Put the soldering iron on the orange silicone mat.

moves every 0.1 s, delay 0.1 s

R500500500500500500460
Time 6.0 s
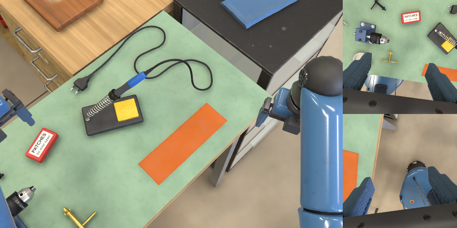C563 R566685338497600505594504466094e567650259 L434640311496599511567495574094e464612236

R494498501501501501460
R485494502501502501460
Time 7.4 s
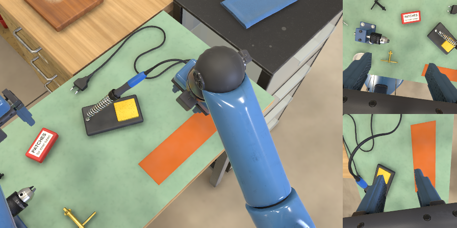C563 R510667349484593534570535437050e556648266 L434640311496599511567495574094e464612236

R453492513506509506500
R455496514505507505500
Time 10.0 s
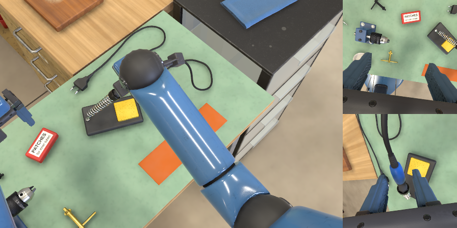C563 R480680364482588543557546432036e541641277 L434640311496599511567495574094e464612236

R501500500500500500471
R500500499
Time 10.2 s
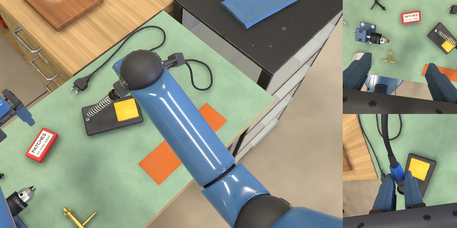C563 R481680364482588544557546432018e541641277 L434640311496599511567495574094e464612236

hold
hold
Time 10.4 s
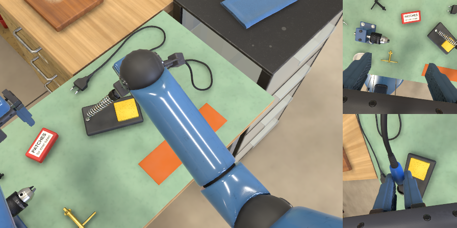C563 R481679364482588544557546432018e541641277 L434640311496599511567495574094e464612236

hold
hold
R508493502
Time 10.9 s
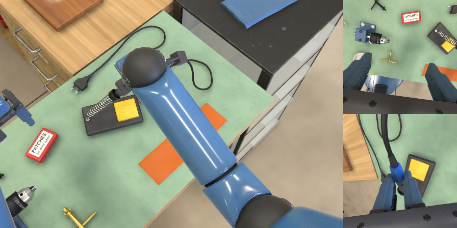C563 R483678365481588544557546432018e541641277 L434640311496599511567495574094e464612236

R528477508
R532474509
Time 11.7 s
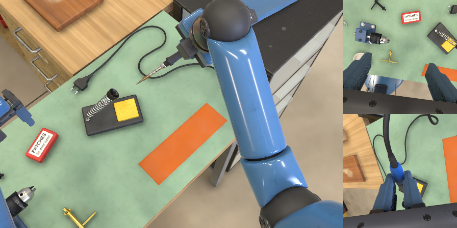C563 R515657373478588543557547433018e552642281 L434640311496599511567495574094e464612236

R549505510498494505500
R548511509498493506500
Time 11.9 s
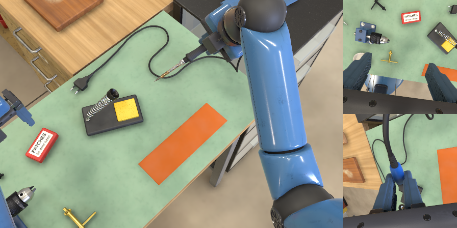C563 R526658376473588540559548435018e557642283 L434640311496599511567495574094e464612236

R547515508497493507500
R546518507496493507500
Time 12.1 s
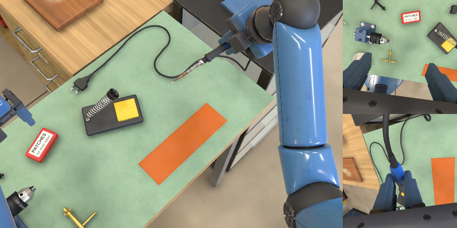C563 R537661378466587537560550437018e562642283 L434640311496599511567495574094e464612236

R544522505496492507500
R541527503495491508500
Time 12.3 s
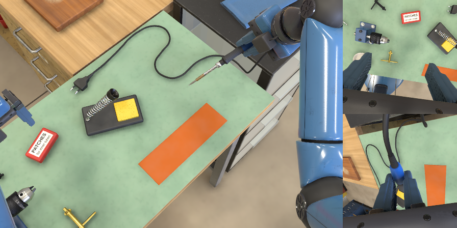C563 R547665379459586531560551439018e567642285 L434640311496599511567495574094e464612236

R539531501494490508500
R533536496494490508500
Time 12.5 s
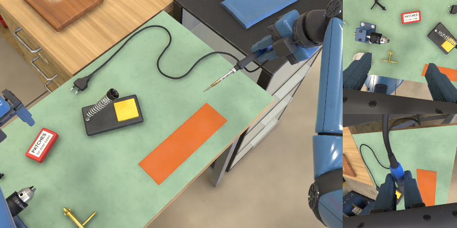C563 R556672380452584524562553441018e572640288 L434640311496599511567495574094e464612236

R523539491493491508500
R504538483493493506500
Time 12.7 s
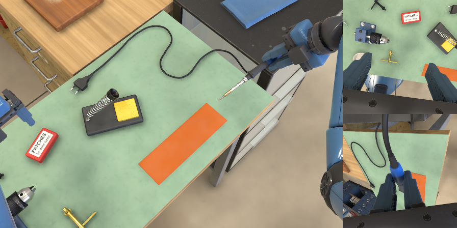C563 R563680379444581516562554443018e576638291 L434640311496599511567495574094e464612236

R486533477494494504500
R470527472495495503500
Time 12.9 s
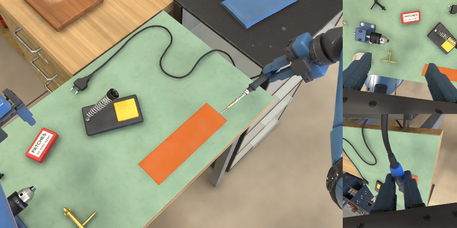C563 R562689375440580509563554444018e579637292 L434640311496599511567495574094e464612236

R460520471495496502500
R456516472494497502500
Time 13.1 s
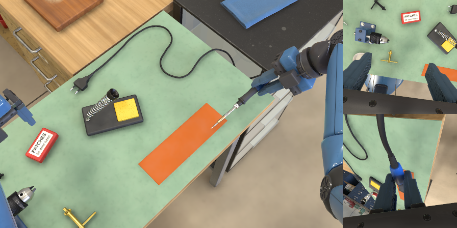C563 R555694369438579504564553444018e576639289 L434640311496599511567495574094e464612236

R455513473495497502500
R455512474495497501500
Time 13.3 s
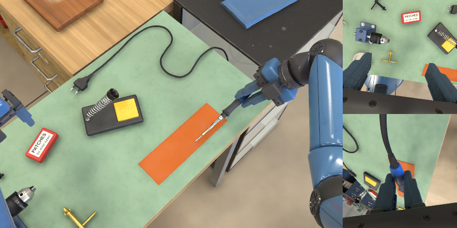C563 R544698362437578499565551443018e573641285 L434640311496599511567495574094e464612236

R456512475495498501500
R457512477495498501500
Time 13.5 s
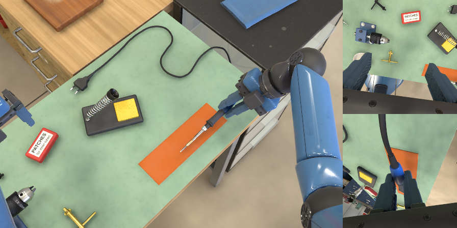C563 R534701357437578495566549443018e569644281 L434640311496599511567495574094e464612236

R461513480495498500500
R472514485495498499500
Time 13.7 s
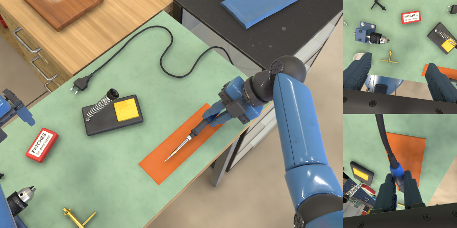C563 R525704352437577491567547442018e566645279 L434640311496599511567495574094e464612236

R484514491496499499500
R494508497498500500500
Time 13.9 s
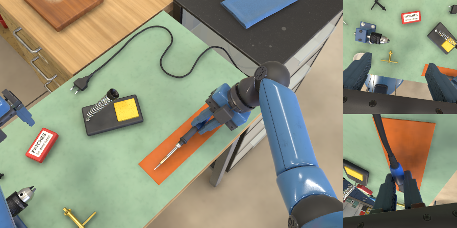C563 R519707349438578487568544441018e564645278 L434640311496599511567495574094e464612236

R499502499
hold
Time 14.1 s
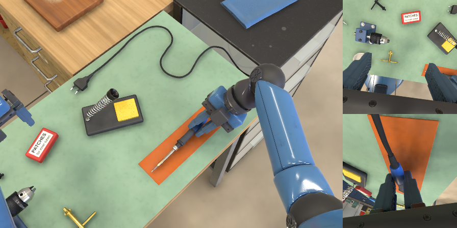C563 R519709348438577486568543441018e563644279 L434640311496599511567495574094e464612236

hold
hold
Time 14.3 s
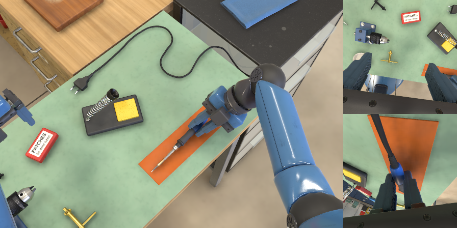C563 R519708348438577486568544441018e563644279 L434640311496599511567495574094e464612236

R500502500
R500504500
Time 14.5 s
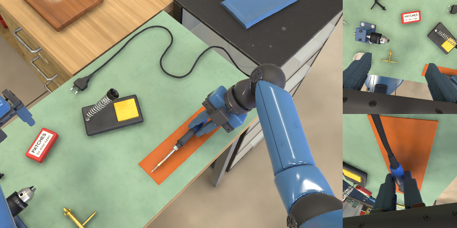C563 R519709348438577486568544441018e563644279 L434640311496599511567495574094e464612236

R500504500
R500505500
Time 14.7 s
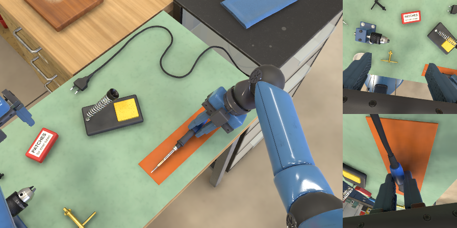C563 R519710348438577486568544441018e563644279 L434640311496599511567495574094e464612236

R500505499
R500499499
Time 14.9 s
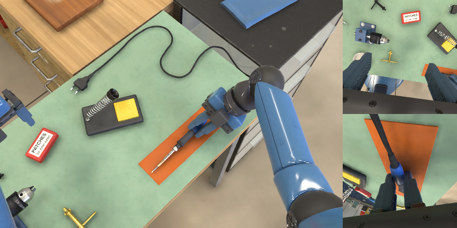C563 R518711349438577486567544441018e563644280 L434640311496599511567495574094e464612236

hold
R500499500
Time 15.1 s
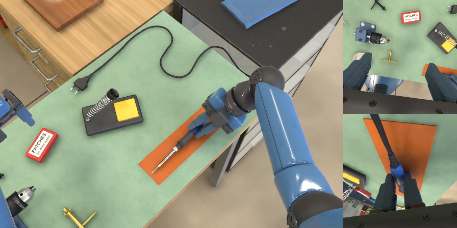C563 R519710348438577487568544441018e563644279 L434640311496599511567495574094e464612236

hold
hold
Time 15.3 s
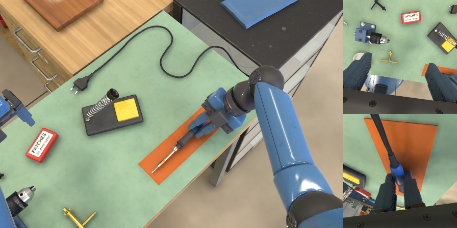C563 R518710348438578486568544441018e563644279 L434640311496599511567495574094e464612236

hold
R500499500500500500514
R500499500499500500512
hold
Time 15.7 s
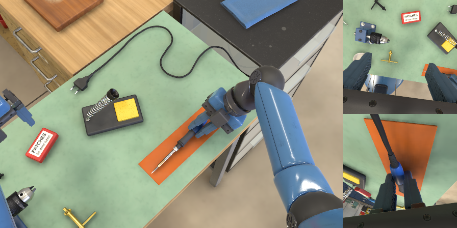C563 R519710348438578486568544441018e563644279 L434640311496599511567495574094e464612236

hold
hold
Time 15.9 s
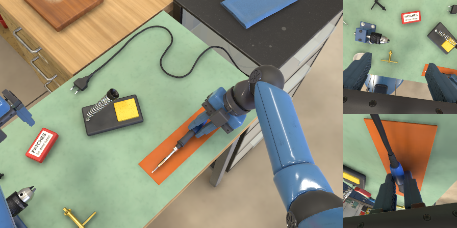C563 R519710348438577486568543440018e563644280 L434640311496599511567495574094e464612236

hold
hold
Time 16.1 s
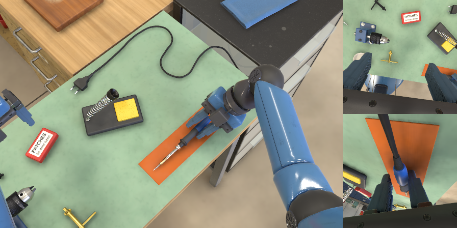C563 R518710349438577486568543440029e563644280 L434640311496599511567495574094e464612236

hold
R503495497500500500521
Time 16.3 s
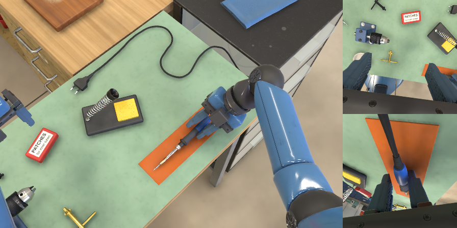C563 R518710349438577486568543440029e563644280 L434640311496599511567495574094e464612236

R506488495
R509479494
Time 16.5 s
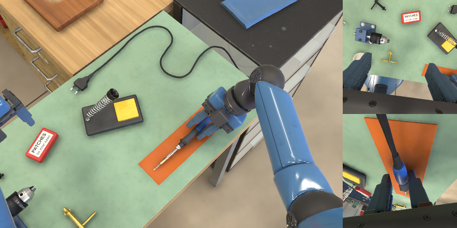C563 R519709348438577486568543440030e563644279 L434640311496599511567495574094e464612236

R512473493
R516467493
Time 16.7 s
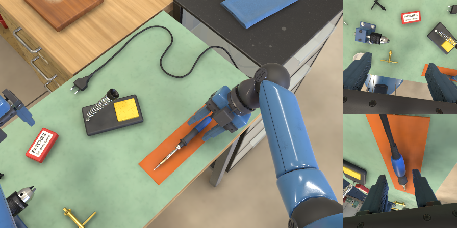C563 R521705347438577486568543440050e564645276 L434640311496599511567495574094e464612236

R519464494
R520467497
